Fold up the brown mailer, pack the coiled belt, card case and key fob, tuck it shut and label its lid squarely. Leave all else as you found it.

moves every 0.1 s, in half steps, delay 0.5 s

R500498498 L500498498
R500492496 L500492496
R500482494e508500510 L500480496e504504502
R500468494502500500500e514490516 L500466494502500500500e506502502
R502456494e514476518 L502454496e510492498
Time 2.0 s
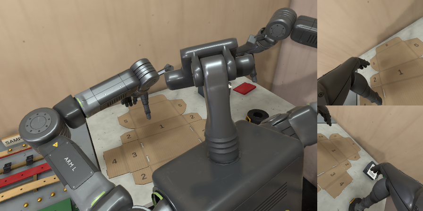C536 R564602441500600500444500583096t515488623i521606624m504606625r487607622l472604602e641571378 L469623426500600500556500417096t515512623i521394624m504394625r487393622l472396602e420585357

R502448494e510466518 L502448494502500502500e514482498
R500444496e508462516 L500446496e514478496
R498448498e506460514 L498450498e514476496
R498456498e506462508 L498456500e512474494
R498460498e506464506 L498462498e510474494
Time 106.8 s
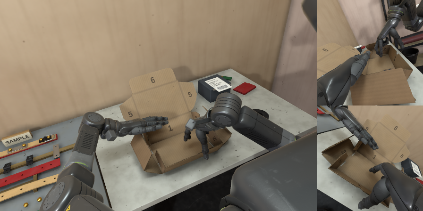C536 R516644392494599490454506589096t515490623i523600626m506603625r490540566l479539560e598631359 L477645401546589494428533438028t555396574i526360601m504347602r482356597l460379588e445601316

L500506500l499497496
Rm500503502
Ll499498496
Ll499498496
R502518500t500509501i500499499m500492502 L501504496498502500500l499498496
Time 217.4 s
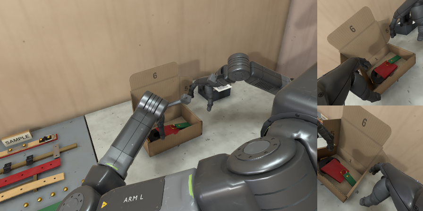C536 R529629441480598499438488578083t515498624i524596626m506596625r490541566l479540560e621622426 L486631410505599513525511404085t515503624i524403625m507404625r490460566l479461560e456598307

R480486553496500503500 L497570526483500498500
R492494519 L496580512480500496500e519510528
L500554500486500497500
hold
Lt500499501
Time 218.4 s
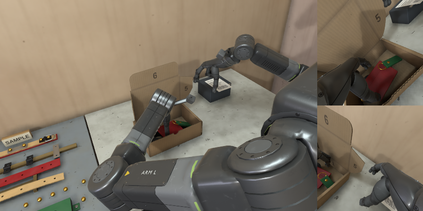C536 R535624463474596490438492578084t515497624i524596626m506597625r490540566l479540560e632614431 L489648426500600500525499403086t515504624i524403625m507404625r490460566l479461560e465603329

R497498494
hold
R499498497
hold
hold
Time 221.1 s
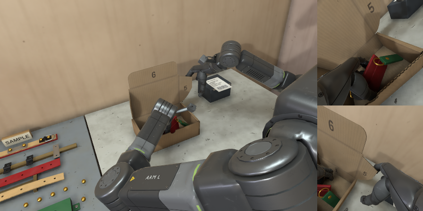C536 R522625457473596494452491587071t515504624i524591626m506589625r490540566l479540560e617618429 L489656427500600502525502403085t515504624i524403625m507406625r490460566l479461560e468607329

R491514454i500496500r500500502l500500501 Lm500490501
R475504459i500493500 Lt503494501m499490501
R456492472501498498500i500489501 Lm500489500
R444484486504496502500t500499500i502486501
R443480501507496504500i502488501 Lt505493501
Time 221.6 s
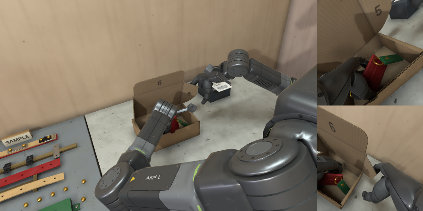C536 R527628444472596495453491588053t516519624i524592625m506582625r490540564l479540558e621622426 L489656427499600502524502403084t514503624i524403625m507405626r490460566l479461560e468607328

R447484510507498504500i502492500 Lm499488500
R448488517507498504500i502496500 Lt505494501
R453490520507498504500i502500500 Lt505495501
R470494513i502503501 Lt506495501m500494501
R487498507i502505501 Lt506495501m500497501
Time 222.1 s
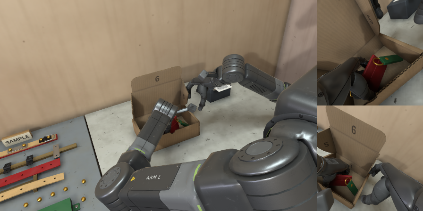C536 R519627438472596497453489588067t515505625i522587625m506588625r490540566l479540559e613624423 L489656427499600502524502403084t513503624i524403625m507405625r490460566l479461560e468607328

Ri501505500 Lm500499501
Ri501505500 Lt505496501m500501501
Ri501506499 Lm500503501
Ri501506499 Lt506496501m500504501
Ri500506499 Lm500505501
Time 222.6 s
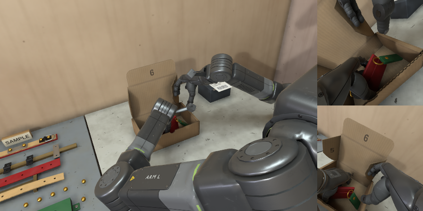C536 R509624441469595502453483587064t515506625i524582626m506588625r490540566l479540559e604623424 L489656427500600501524501403088t514502624i524403625m506396625r490460566l479461560e468607329

Lm500506502
Ri500505500 Lm500507502
Lm500508502
Ri500504500 Lt505495501m500504501
R506500501498500499500t500503500i499496500m500496500 Lt501493501i499503501r500500499l500500499
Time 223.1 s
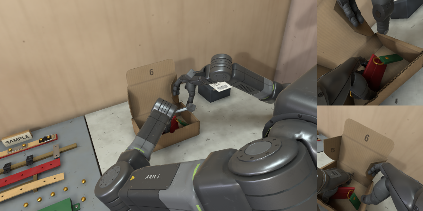C536 R509624441469595502453483586066t515506625i525586625m506588625r490540566l479540559e604623424 L489656427500600501524501403088t515503624i524403625m506397625r490460566l479461560e468607329

R530500500493502496500t500508500i499489500m500490500 Lt501488501i499506501m500506501r500500497l500500497
R553502499489504494500t500511500i500488500m500488500 Lt501485501i499507501m500508501
R564502508489504494500t500510500i500495500m500495500e553496511 Lr500500497l501500497
R564496512495500497500t500503500i500496500m500496500 Lt501486502r500500497l501499498
R552476510508496502500t500502500 Lt501489501i500503500m500507501r500500497l501499498
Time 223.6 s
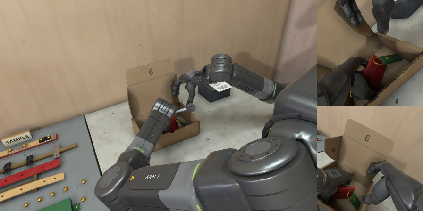C536 R509624441469595502453483586068t515506625i524589625m506588625r490540566l479540559e604623424 L489656427500600501524501403088t515503624i524403625m506398625r490460566l479461560e468607329

R538458502519494506500t500504499i500497500m500496499 Lt501492501i500502500m500505501r500500497l500500498
R530444496527494510500t500500499i500499500m500499500 Lt501493501i500501500r500500497l500500498
R522438494532494513500t500505499i500497499m500497499 Lt501494501i501500500m500503501l500500498
R512436495534494514500t500499500i501500500m500500501 Lt501496501i501499500r499499499l500499499
R497440496532496513500i500501500 Lm501502501r499499501l500500501
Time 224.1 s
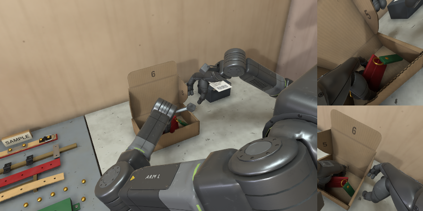C536 R524624442472596497454489588045t515516625i524577625m506577625r490540566l479540559e614622426 L489656427500600501525501403085t514503624i523406626m506399625r490460562l479460556e468607329

R470442500532500513500 Lt501497501r500499502l500500502
R444446502532504513500 Li500499500r500500503l500501503
R425450505534506514500
R417452505534506514500 Lt502494501i500501500m500504501r500500501
R417454505534506514500e425492500 Lt502491501i500502500m500505501r500499498l501499499
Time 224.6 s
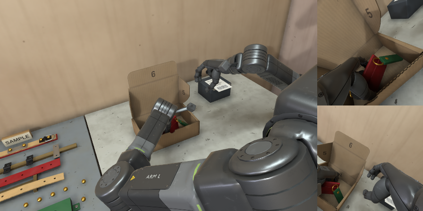C536 R530608442462590520452462579039t515520624i524574625m506574625r490540566l479540559e623619428 L489656427500600501525501403086t514503624i523406626m506399625r490459559l479459553e468607329

R426458506529506513500e436488500 Lt502490501l501499498
R455474503 Lt501491501r500500497
R483492502505502503500 Lt501493501i500501500m500504501r500499497l500500498
Lt501494501m500503501
Lt501496501i500499500r500499500
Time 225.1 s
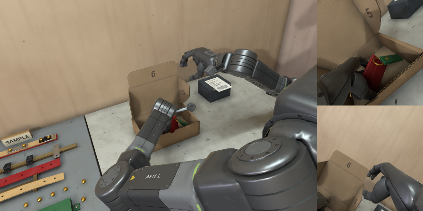C536 R514594443453575546460435565042t515518624i524575625m506575626r490540566l479540559e609619428 L489656427500600501525501403086t514503624i524406626m506399624r490459562l478460556e468607329

R499500502 Lm500502501r500501502l500500501
Lt501497500r500501503l500501502
Lr500501503l501501503
R497502505 Lt501496501
Lt501497501
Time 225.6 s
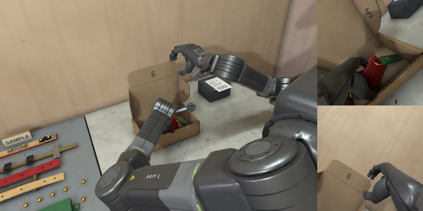C536 R506589444451568555465427559042t515518624i524575625m506575626r490540566l479540559e600618428 L489656427500600501525501403086t514503624i524406625m506399624r490458558l478459553e468607329

R497502505
Li500499500r500500501
Ll500500501
hold
R490500506502500501500t500504500i500496500m500495499
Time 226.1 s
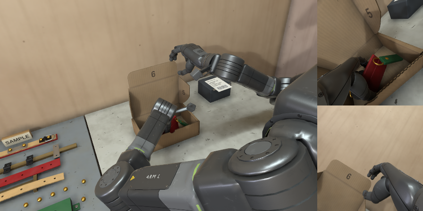C536 R506590444451568555465427559042t515518624i524575625m506575626r490540566l479540559e600618428 L489656427500600501525501403086t514503624i524406625m506399624r490459562l479461556e468607329

R474502515504500502500
R455502524508502502500t500504500i500496500 Lm501503501
R446500528508502502500i500499500m500499500 Lt502496501
R449502527508502502500t501512498i500495499m500494499r500501498l500500499 Ll500500499
R457508525508502502500t500501500i500499500m500500501r500501500l500500501e479492500 Lr500500499
R467514519t500509498i500495499m500496499r500500499l500500499 Lt501495501i500500501
R483522511504500502500t499495501i500501501m500503501r500500501l500499501 Lt501494501i500501500m500504501r500500498l500499499
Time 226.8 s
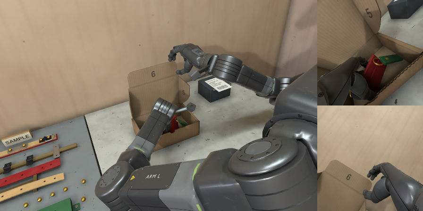C536 R504590446451567556466426558036t515521624i524572625m506571625r490540566l479540559e600617428 L489656427500600501525501403086t514503624i523406626m506399624r490459563l479461557e468607329

R494524503m500502500 Lt501492501m500505501l500499498
R499518502t500493502 Lt501489501i500503500m500507501r500499497
Rt500497501 Lt501487501i500504501l501499498
Lt501489501i500503500m500506501r500499497l501499498
Rt500501500 Lt501491501i500502500m500505501l500499498
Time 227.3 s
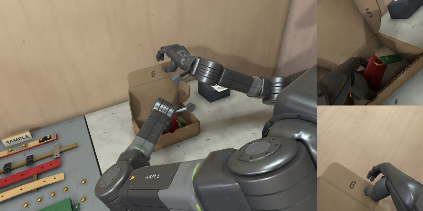C536 R493591452451562561468422554026t516527623i524569625m506568625r490541565l478540559e593616427 L489656427500600501525501403086t514503624i524406626m506399624r490459562l478461556e468607329

Rt500503500i500498500m500499500 Lt501493501i500501500r499499498
Rt500507500i500494500m500495500 Lt501494501m500504501r499500500
Lt501496501i500499500m500503501r500500501l500501501
Rt500506500i500494500m500495500 Lr500501503l501501502
Rt500500499i500494499m500495500 Lt501497501m500502501r500501503l501501503
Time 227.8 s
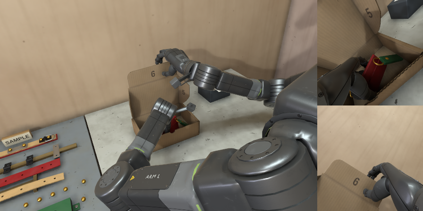C536 R492594452450561561468421553032t515523625i524570626m506570625r490540566l478539560e594617426 L489656427500600501525501403085t514503624i524406626m506399624r490458558l479459553e468607329

Ri500494499m500495500 Li500498500r500501503l501501503
Ri500499500m500495500 Li500499500r500501502
Rm500495500 Lt501494501i500500501m500504501
Rm500495500 Lt501491501i500502500m500505501r500500499l500500499
Rm500495500 Lt502489501i500503500m500507501r500500497l500500498
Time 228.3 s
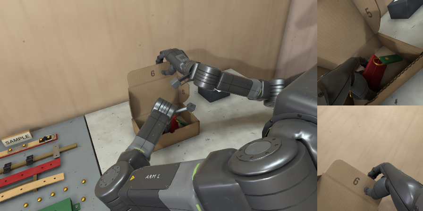C536 R492594452450561561468421553020t515528625i524563626m506564625r490540566l478539560e594617426 L489656427500600501525501403085t514503624i524406626m506399624r490458559l478459554e468607329

Rm500495500 Lt502485501i500505500m500508501
Rm500495500 Lr500499497l501499498
Rt500507499i499496499m500498499l501501499 Lt501488501i500503500m500506501l501499498
Rt500508499r500500498l501501498 Lt501491501i500501500m500505501r500499498l500499498
Rt501510498i499494498m500498498r500500497 Lt501493501i500500501m500504501r500499499
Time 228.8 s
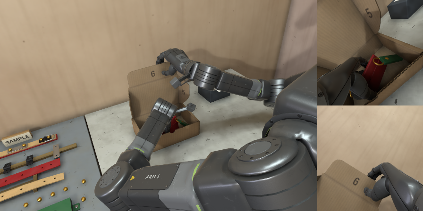C536 R492594452450561561468421553017t515527624i524561626m506556625r490540566l478539560e594617426 L489656427500600501525501403085t514503624i524406626m506399625r490459561l479460555e468607329

Rt501510498i500494499l500500498 Lt501495501i500499500r500499500
Rt501510498m500497499r500500497l500500498 Lt501496501m501503501r500500502l500500502
Rt501512497i499494498m499497499l500500498 Lr500501503
Rt501513496i499492497m499496498r500501498l500501498 Ll501501503
Rt501515496i499491497m499495498r500501498l500501498 Lt501497501i500498500r500501502
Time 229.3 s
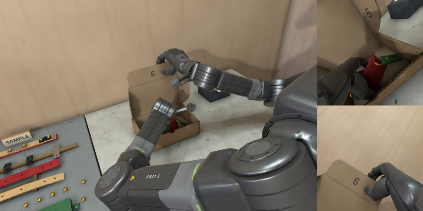C536 R492594452450561561468421553012t515529624i523560625m506552624r490540565l479539558e594617426 L489656427500600501525501403085t514503624i524407625m506399624r490458557l479459552e468607329

Rt501516495 Lm500502501r500500502
Ll500500501
Rt501519494i498492498m500495498r500501499l500500499 Lt501493501i500501500m500504501
Lt501488501i500504501m500506501r499500499l500500499
Rt501521493i498490497m500494497r499501498l500500499 Lt502484501i500506501m500508501r499500497l500499498
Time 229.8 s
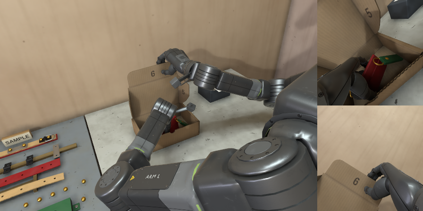C536 R492594452450562561468421553008t515530624i524557625m506550624r490541561l479540555e594617426 L489656427500600501525501403085t514503624i524407626m506399625r490459560l479460555e468607329

Rt501522492i498489496m499493496 Lt502485501i500505501
R494502511t502524492i498488496m499492496l500501499 Lt502486501r500499497l501499498
R487504529 Lt502488501i500504500m500506501r500499497l500499498
R480508546t502526491m500492496r500500499l501501499 Lt501490501i500503500m500505501
R476512553t502527490i497487495m500491495r500501498l501500499 Lt501492501i500502500m500503501r500499498l500500498
R477514551e498486512 Lt501494501i499500500m500502501r500499500l501500500
R479518548 Lt501496501i500499500r500500501l501501501
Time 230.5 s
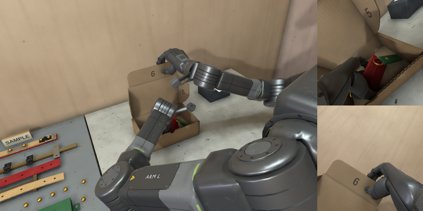C536 R492594452450562561469422553006t515531624i524556625m506548624r490542558l478541553e594617426 L489656427500600501525501403085t514502624i524406626m506400624r490459559l478459554e468607329

R481522544 Lt501497501m501501501r500501503l501501502
R481524540 Lt502498501r500501503l500501503
R486524531 Li500498500m501500501r500501504l500501503
R492526514 Lt501497500i500499500m500501501
R499526497 Lt501494500i500501500m500502501
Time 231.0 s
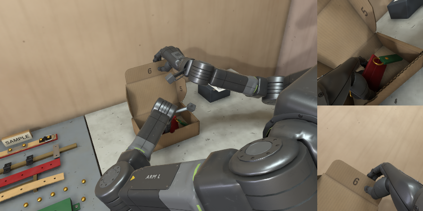C536 R488595461451562561469422554005t516531624i525556625m507548624r490543557l478541552e593615428 L489656427500600501525501403084t514502624i524406626m506401624r490457556l478459551e468607329

R506524481 Lt501490501i500504500m500504501r500500498l501499499
R511526472 Lt501491501i500502500m500503501l501499498
R512526470 Lt501494501i500501500m500502501r500500497
R510528469t502521491i497491497m497488494l500500499e514514492 Lt501495501i500499500m500501501r500499499l500500499
R510528469 Lt501497501
